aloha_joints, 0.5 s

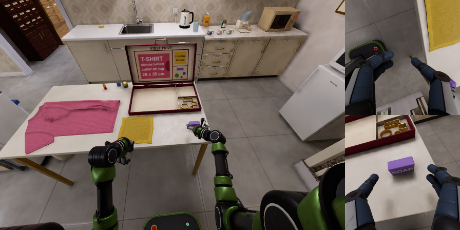R joints 9 2 96 54 -58 58, 653 -232 83, 78 -7 -62, -15 -99 -7, 105, tips 0 -62 145, 12 60 147, -12 60 147. L joints 0 -11 138 16 -79 158, 445 190 173, 17 0 -99, 89 -42 15, 37, tips 0 28 145, 12 -26 147, -12 -27 146. Torso joints 644. Base. Head -6 49. Camera 110 -8 847, 65 -7 -75, -10 -100 0
[-0.007, -0.198, 2.401, 0.271, -1.386, 2.751, 0.30, 0.000, 0.028, 0.145, 0.012, -0.026, 0.147, -0.012, -0.027, 0.146, 0.165, 0.028, 1.667, 0.943, -1.008, 1.006, 0.83, 0.000, -0.062, 0.145, 0.012, 0.060, 0.147, -0.012, 0.060, 0.147, 0.644, 0.000, 0.000, 0.000, -0.099, 0.851]

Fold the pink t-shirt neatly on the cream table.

[-0.007, -0.199, 2.402, 0.271, -1.385, 2.751, 0.30, 0.000, 0.028, 0.145, 0.012, -0.026, 0.147, -0.012, -0.027, 0.146, 0.150, -0.004, 1.760, 0.865, -1.009, 1.195, 0.65, 0.000, -0.050, 0.145, 0.012, 0.048, 0.147, -0.012, 0.048, 0.147, 0.644, 0.000, 0.000, 0.000, -0.098, 0.851]
